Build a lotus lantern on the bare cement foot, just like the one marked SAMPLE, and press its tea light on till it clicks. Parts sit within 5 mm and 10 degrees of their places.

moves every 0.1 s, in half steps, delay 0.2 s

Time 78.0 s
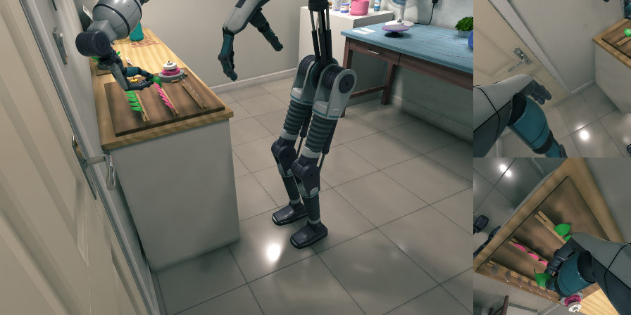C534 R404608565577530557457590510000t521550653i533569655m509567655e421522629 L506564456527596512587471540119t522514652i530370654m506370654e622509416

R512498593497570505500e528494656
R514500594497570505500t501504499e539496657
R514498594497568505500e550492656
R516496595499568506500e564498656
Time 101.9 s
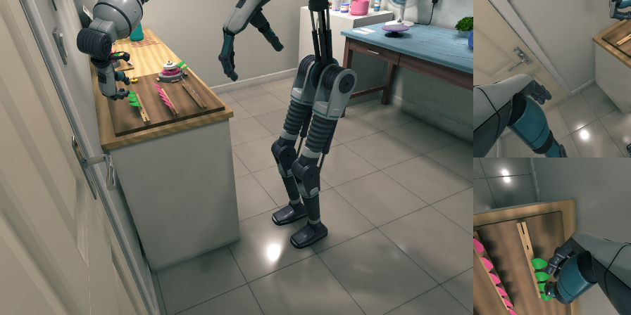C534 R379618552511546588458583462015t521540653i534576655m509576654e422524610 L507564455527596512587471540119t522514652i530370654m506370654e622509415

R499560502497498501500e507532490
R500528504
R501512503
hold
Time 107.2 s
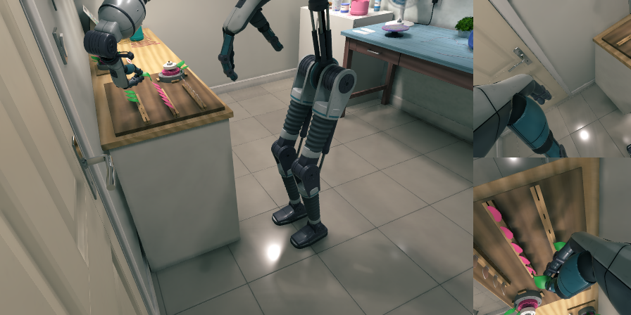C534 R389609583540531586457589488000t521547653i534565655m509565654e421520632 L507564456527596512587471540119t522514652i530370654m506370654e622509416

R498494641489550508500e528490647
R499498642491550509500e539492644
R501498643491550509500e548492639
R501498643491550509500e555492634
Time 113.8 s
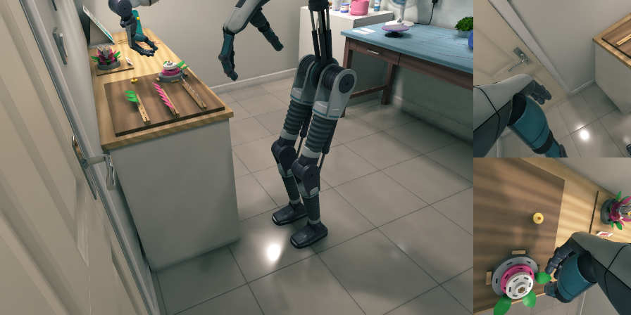C534 R382608662572563529431566530015t521540654i534576655m509576654e447513701 L506564456527596512587471540119t522514652i530370654m506370654e622509416

R488498361498454490500e441502411
R490502361500454491500e444504406
R492502362500454491500e448504401
R493500361500452491500e453504397
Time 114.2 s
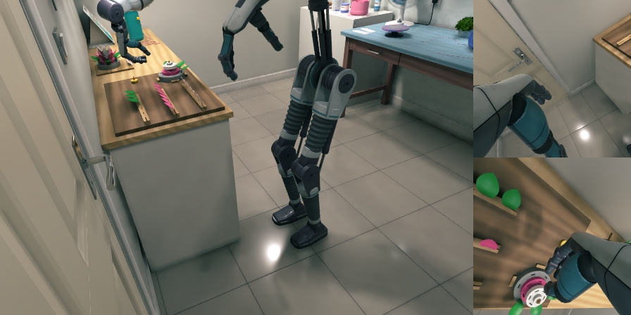C534 R379608634563558552430571506015t521540654i534576655m509576654e435514683 L507564456527596512587471540119t522514652i530370654m506370654e622509415

R493500361501452489500e455504391
R494502363503454490500e460506387
R491502364502454492500e466506383
R492500362502454492500e473504382
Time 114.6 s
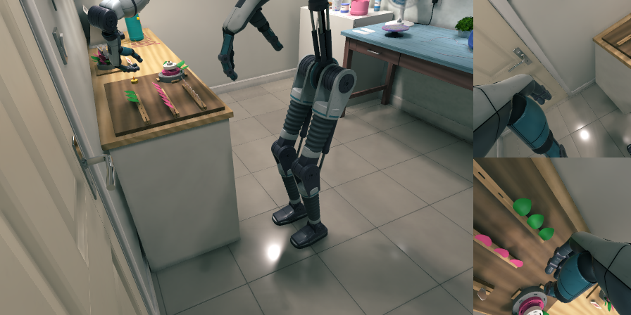C534 R377608606546553571438576484015t521540654i534576655m509576654e425515660 L507564456527596512587470540119t522514652i530370654m506370654e622509415

R494504363504454493500e479508379
R495510369505454494500e486512379
R495524384504458495500e495518388
R496550404504466495500e502532401
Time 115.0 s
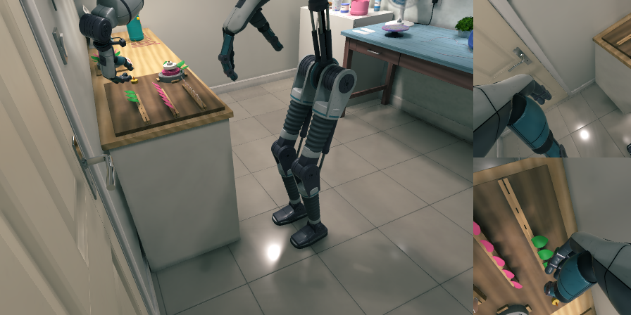C534 R374609578523549584451580467015t521540654i534576655m509576654e420517635 L507564456527596512587471540119t522514652i530370654m506370654e622509415

R499584439502478496500e506550425
R500600469500488500500e509558449
R497586492e509548473
R497558501
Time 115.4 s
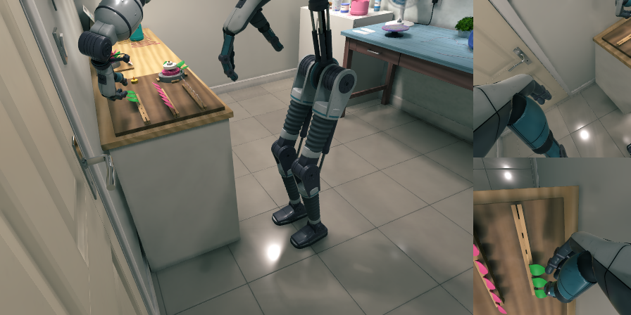C534 R373623564509546588459583461015t521540654i534576655m509576654e421526617 L507564455527596512587471540119t522514652i530370654m506370654e622509415

R500532504
hold
hold
hold
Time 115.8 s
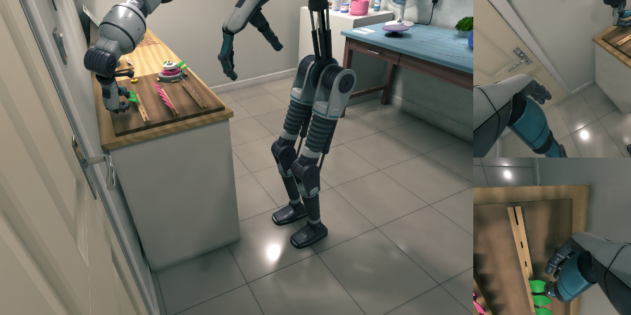C534 R373631564508546588459582461015t521540654i534576655m509576654e422530615 L507564456527596512587471540119t522514652i530370654m506370654e622509416

R499504506504502497500
R498504513509504495500
R500510518516506495500
R500512522521508494500
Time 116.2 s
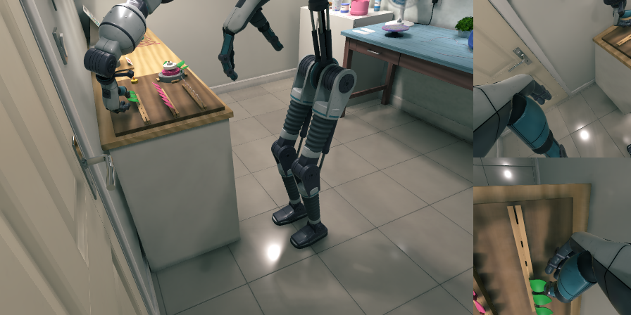C534 R373632565510544589460584463015t521540654i534576655m509576654e423531614 L507564456527596512587471540119t522514652i530370654m506370654e622509416

R502516523523508494500
R502514523523508494500
R504510515518506495500
R502506510513502497500
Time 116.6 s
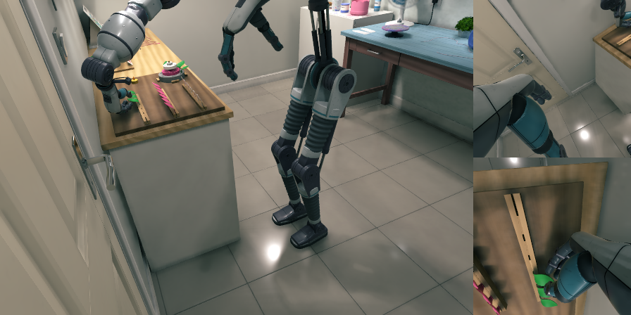C534 R373634570517529594462590479015t521540654i534576655m509576654e425537606 L507564455527596512587471540119t522514652i530370654m506370654e622509415

R502502505505500498500
R501502503
hold
Rt500503500i500497500m500499500
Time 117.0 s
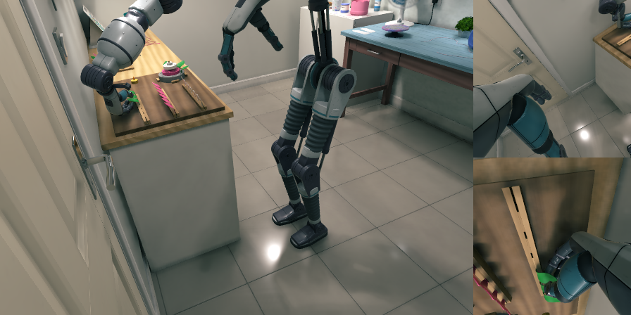C534 R374634572519524595463592484015t521540654i534576655m509576654e426539603 L507564455527596512587471540119t522514652i530370654m506370654e622509415

Rt500506500i500494500m500495500
Rt500506499i500493499
Rt500506499i500493499m500495500
Rt500505500i500494500m500495500
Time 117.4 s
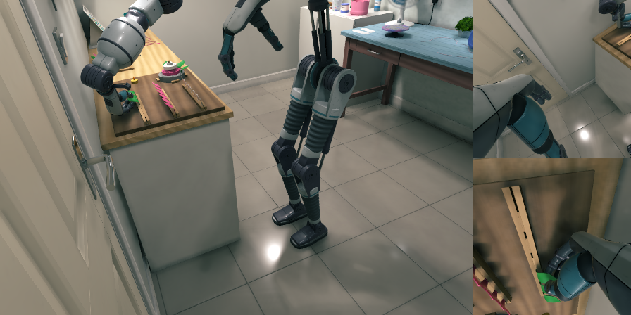C534 R374635571519524595463592484006t521545653i534570655m509572654e426539603 L507564455527596512587471540119t522514652i530370654m506370654e622509415

Rt500499500i499500500m500495500
Ri499501500m500495500
Rt501504498i499497498m500500499
Rt501508498i500495499m500500499
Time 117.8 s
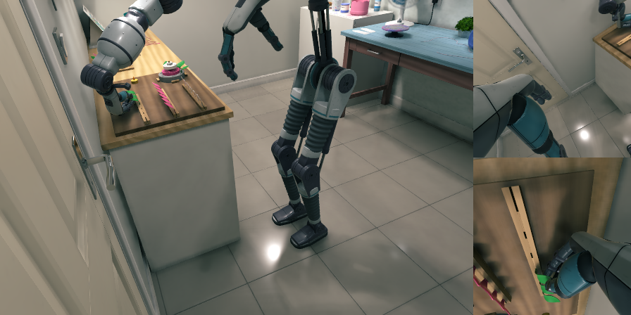C534 R374634571519524595463592484002t521545653i533569655m509566655e426539603 L507564456527596512587471540119t522514652i530370654m506370654e622509415

hold
Rt500505499m500499499
hold
hold
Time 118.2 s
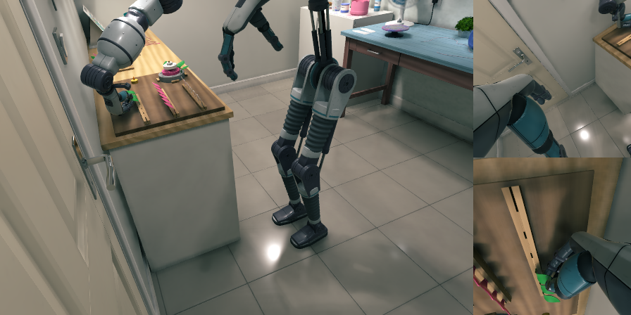C534 R374634571519524595463592484000t521548653i534568655m509567654e426539603 L507564455527596512587471540119t522514652i530370654m506370654e622509416

R499496502
R499490502
R500484500
R500478500
R502462501e490470511
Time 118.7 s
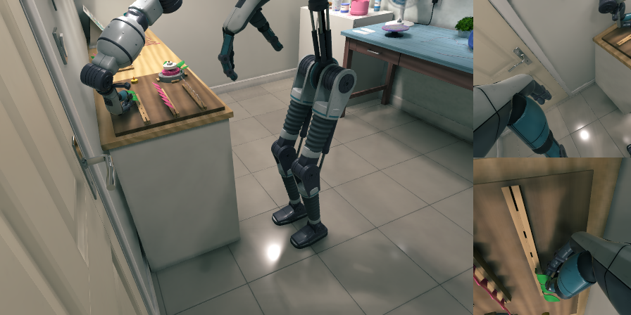C534 R374633571519524595463592484000t521547653i534567655m509566653e425537604 L507564455527596512587471540119t522514652i530370654m506370654e622509416

R505446503
R522432509
R540436518
R544446519
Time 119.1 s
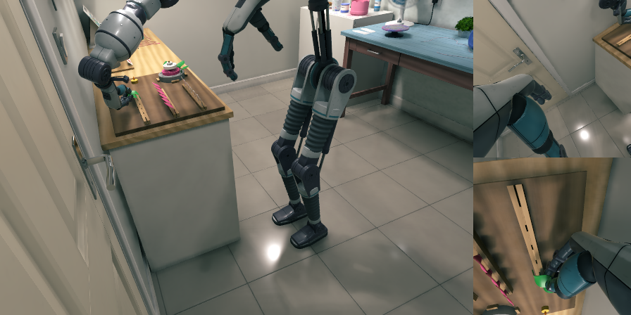C534 R374624572518524595463591484000t521548653i534566655m509567653e423530609 L506564455527596512587471540119t522514652i530370654m506370654e622509416

R537464516
R521482508t501505499i499497499
hold
hold
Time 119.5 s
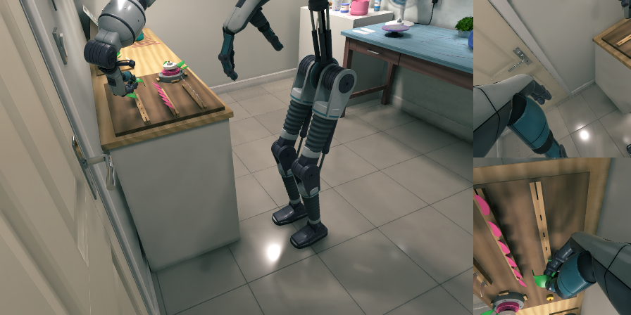C534 R383615575518525595463591483000t521548653i534566655m509567653e421524619 L507564456527596512587471540119t522514652i530370654m506370654e622509416

R500500500
R500498504
R500490518499504502500e497486516
R498480535497506501500e497478538
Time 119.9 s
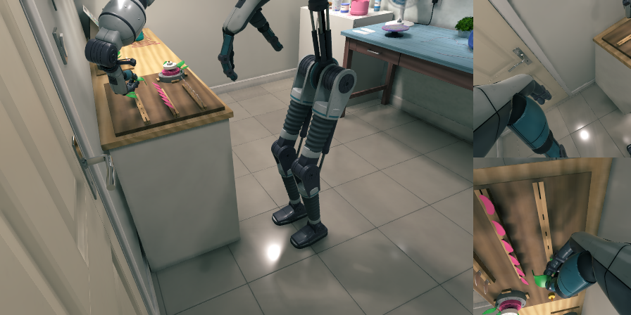C534 R383614575519524595463592484000t521548653i534566655m509567654e421524619 L506564455527596512587471540119t522514652i530370654m506370654e622509415

R495474569492512503500e497472579
R492472598489516504500e503470613
R491480623487520505500e508474633
R493490632487522505500e517480638
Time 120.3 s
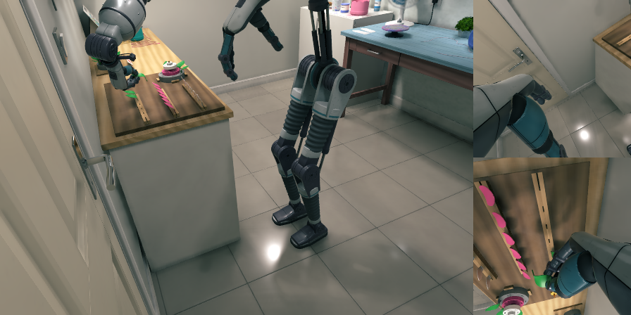C534 R382610585524528593460590483000t521548653i534566655m509567654e421518633 L507564455527596512587471540119t522514652i530370654m506370654e622509416

R493496637486522506500e526484638
R490494633487522509500e535484633
R493496632487522509500e540488627
R495500633488522507500e546492620
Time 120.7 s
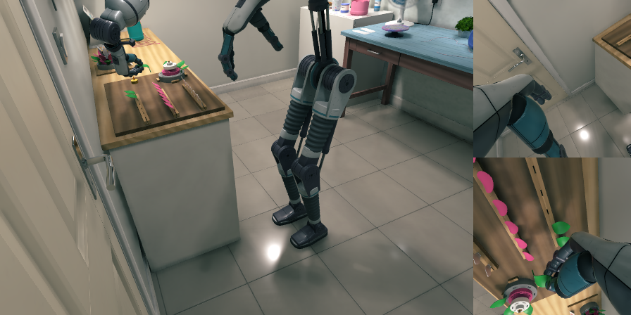C534 R381608612535538585454586480000t521548653i534566655m509567654e426514662 L506564456527596512587471540119t522514652i530370654m506370654e622509416

R492498634488522507500e553492615
R491496636488522510500e558492609
R492500634488520510500e560494601
R496510627488518510500e557500588
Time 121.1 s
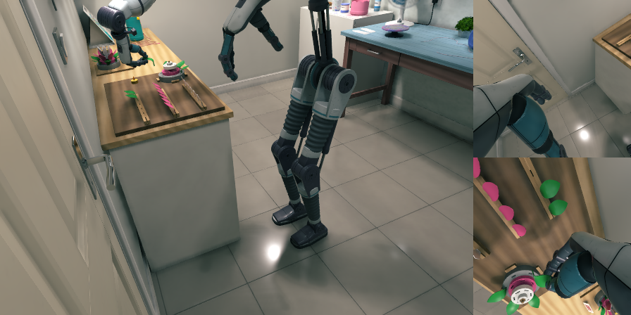C534 R380608639546548575446582481000t521548653i534566655m509567654e436513686 L507564455527596512587471540119t522514652i530370654m506370654e622509416

R495530605491516509500
R495548578495512506500t502505498i499496498m500499500
R496556545498508504500
R497546519
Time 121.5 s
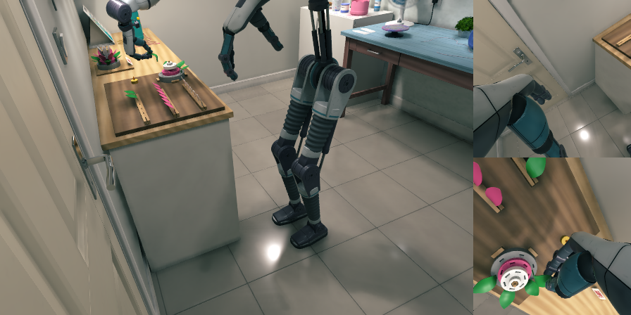C534 R380613663551556565438576482000t521548653i534566655m509567654e446514700 L507564456527596512587471540119t522514652i530370654m506370654e622509416

R499526502499500502500
hold
hold
hold
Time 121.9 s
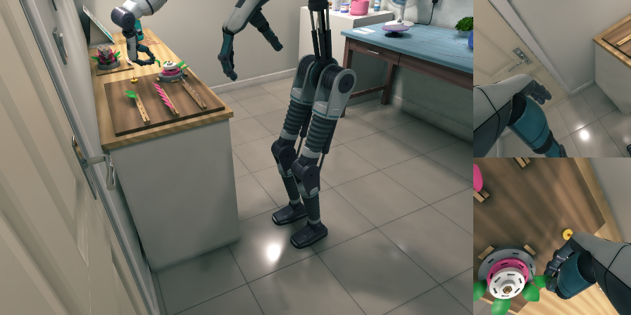C534 R379621667552557563437576484000t521548653i534566654m509568654e446516700 L506564455527596512587471540119t522514652i530370654m506370654e622509416

R503510499505494509500
R504522497510490516500
R504524497509492513500
R501520498
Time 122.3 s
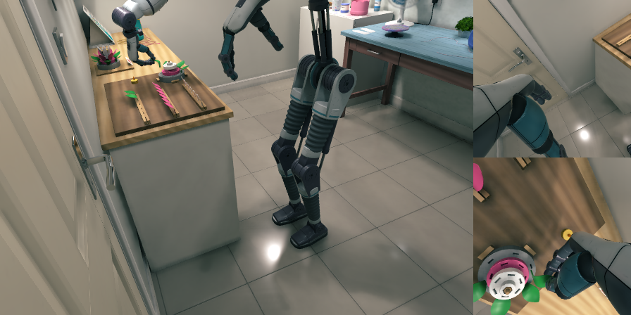C534 R379622667548558566434573483000t521548653i534566654m509568654e447517701 L507564456527596512587471540119t522514652i530370654m506370654e622509416

R503516499499500502500
R502514501
R501508503
R500506504
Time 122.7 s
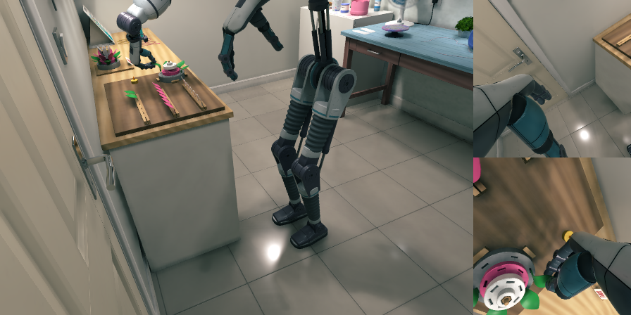C534 R380626667544558568431571484000t521548653i534566654m509568654e447518700 L507564455527596512587471540119t522514652i530370654m506370654e622509415

R500504504
R501506503503500499500
R500508496510500498500e482498478
R498512490519500498500
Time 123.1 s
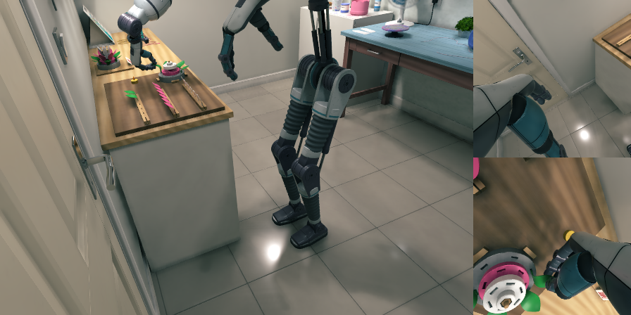C534 R380627668544559568431571484000t521548653i534566654m509568654e447518700 L507564456527596512587471540119t522514652i530370654m506370654e622509416

R496512485521500497500
R498516486521500497500m500497499
R501514489516498499500
R500512496512498499500
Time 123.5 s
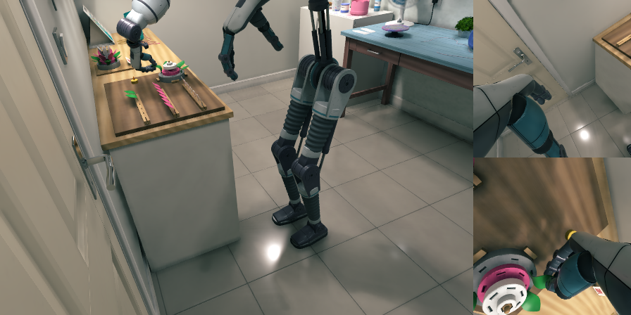C534 R380629666545549574433574493000t521548653i533565654m509569655e440520692 L507564455527596512587471540119t522514652i530370654m506370654e622509415

R501508498t502505499i500499500
Rm499496498
hold
hold
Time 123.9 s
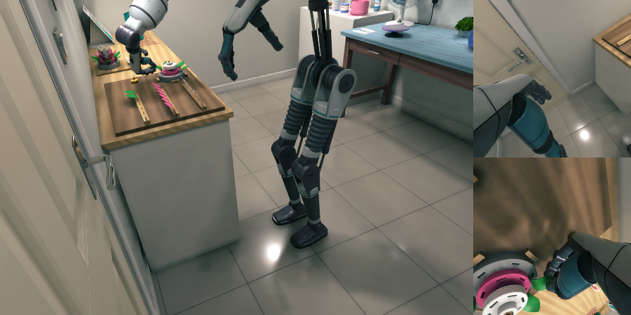C534 R379631665545543578433574498000t520548653i533564654m510569655e438521688 L507564456527596512587471540119t522514652i530370654m506370654e622509416

R504496500
R504490502
R502482501
R500474500t503504499
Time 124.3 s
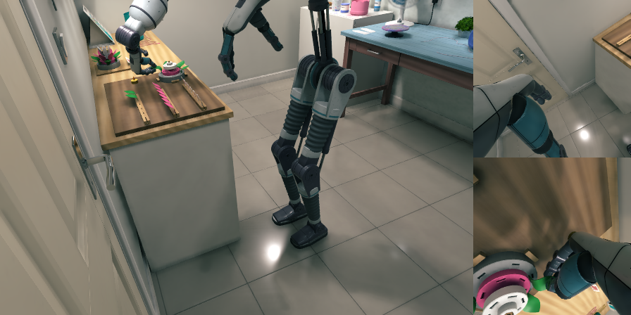C534 R379630665545543578433574498000t521548653i533564654m509569655e439521689 L507564455527596512587471540119t522514652i530370654m506370654e622509415

R496466500
R495464502t502503499m500498499
R495470502t501503499
R496478500
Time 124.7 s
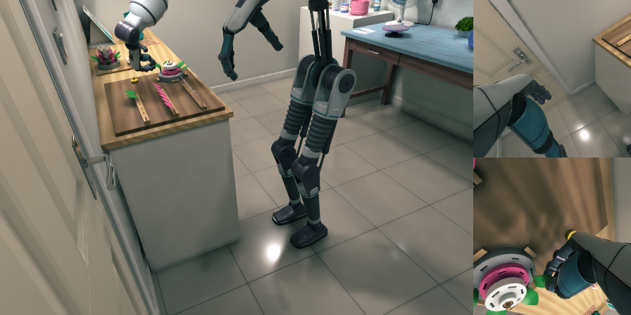C534 R379624665545543578433574497000t522548653i534566655m509567654e440518691 L507564456527596512587471540119t522514652i530370654m506370654e622509416

hold
R498496499
hold
hold
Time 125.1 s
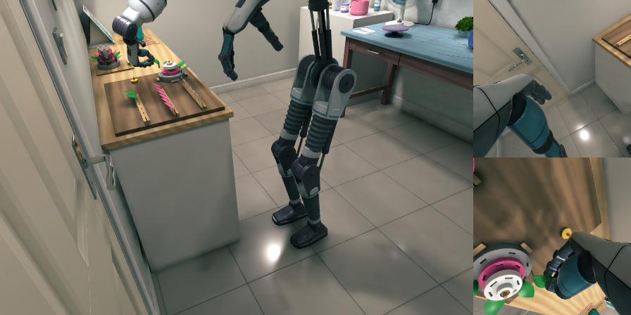C534 R378621665545543578433574497000t522548653i534566654m509567654e440517692 L507564455527596512587471540119t522514652i530370654m506370654e622509416

R501498503494502499500
R502498505487502500500
R502496510478502500500
R505496513471502499500e530488544
R505494513474502498500t501504499
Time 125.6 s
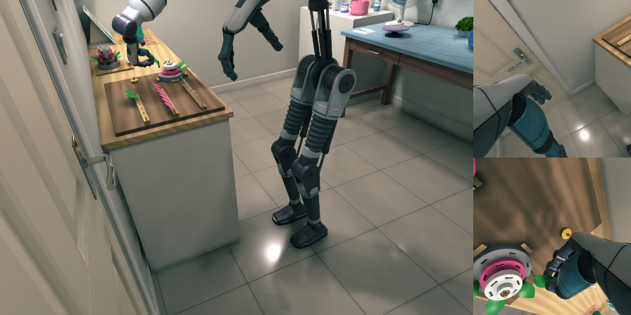C534 R379620666546548575433574493000t522548653i534566654m509567654e443517696 L506564455527596512587471540119t522514652i530370654m506370654e622509416

R503496508480502499500t501505499
R500498504
R499500502496500500500
hold
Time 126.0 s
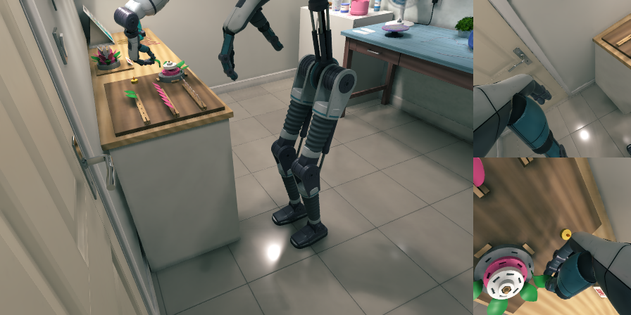C534 R379620667547559566434572482000t522548653i534566655m509568654e447515702 L507564456527596512587471540119t522514652i530370654m506370654e622509416

hold
R501514498503500504500
R503526495504498506500
R503530495i499497499
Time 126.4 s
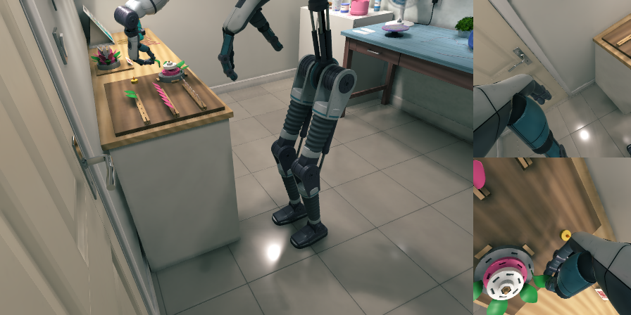C534 R379620667547560565433572481000t522548653i534566655m509568654e448515702 L507564455527596512587471540119t522514652i530370654m506370654e622509415

R501522498
R500516500
R500512500
R501508503
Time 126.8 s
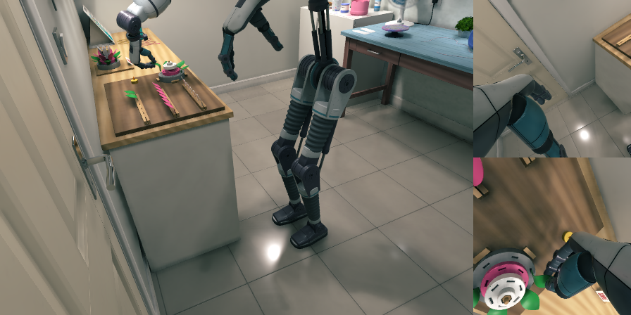C534 R380626667545560567432571482000t522548653i534566655m509568654e447517701 L506564455527596512587471540119t522514652i530370654m506370654e622509415

R502506505
R502506505
R501506503503500499500
R499508497512500499500
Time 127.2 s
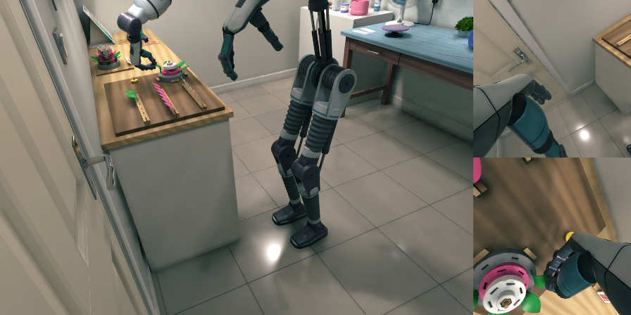C534 R380627667545560566432571482000t522548653i534566655m509568654e447518701 L507564456527596512587471540119t522514652i530370654m506370654e622509415

R499510488519500498500
R499514484521500497500
R498516486521500497500
R498516490516500499500
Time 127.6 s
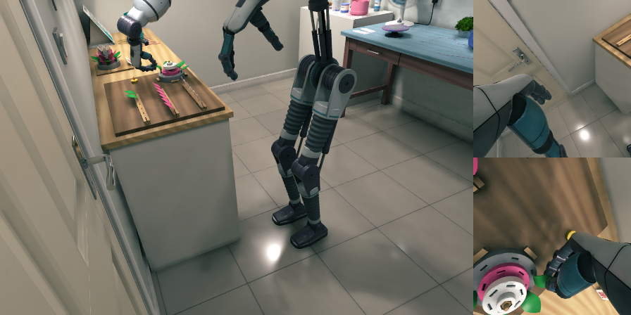C534 R380629667545553571433573488000t522548653i534566655m509568654e443520695 L507564456527596512587471540119t522514652i530370654m506370654e622509415

R499512493512500499500e483504472
R501506498e490498484
R501502498
hold
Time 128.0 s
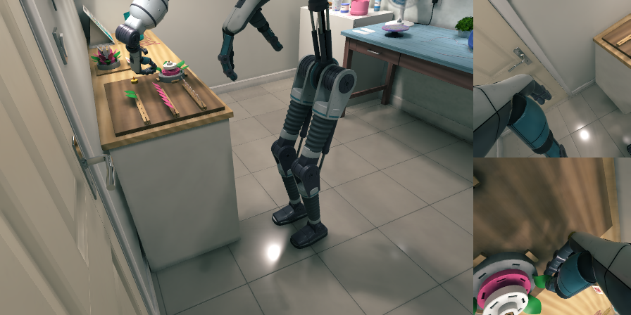C534 R379631665546545577433575496000t522548653i534566655m509568654e439521689 L506564456527596512587471540119t522514652i530370654m506370654e622509416

hold
Rt501504499i500498500
Rt500501500i500499500m500499500
Rt500499500i500501500m500501500
hold
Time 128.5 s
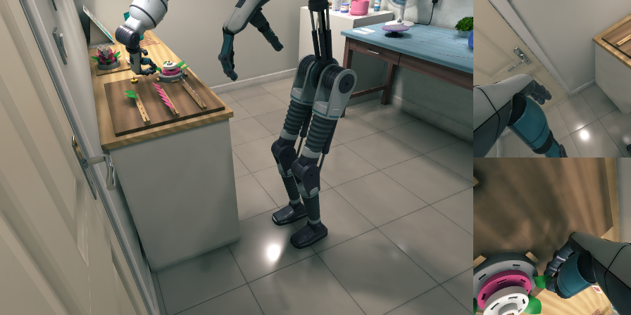C534 R379631665546545577434575496000t521548653i534566655m509568654e439521689 L507564455527596512587471540119t522514652i530370654m506370654e622509415

Rt500499500i500502500m500501500
Rm500502500
Rt501497500i500503500m500503500
Rt501494500i500508500m500507500
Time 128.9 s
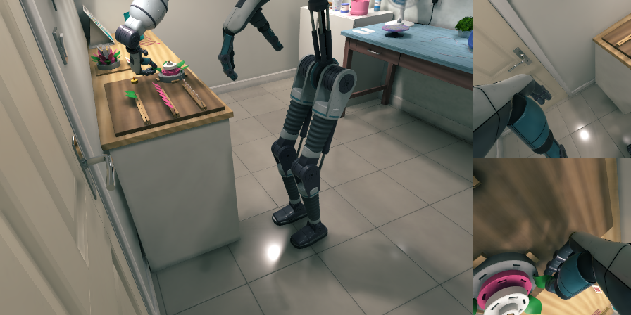C534 R380631665546545577434575496002t521546653i534567655m509569654e439521689 L507564456527596512587471540119t522514652i530370654m506370654e622509415

Ri500508500
hold
hold
hold
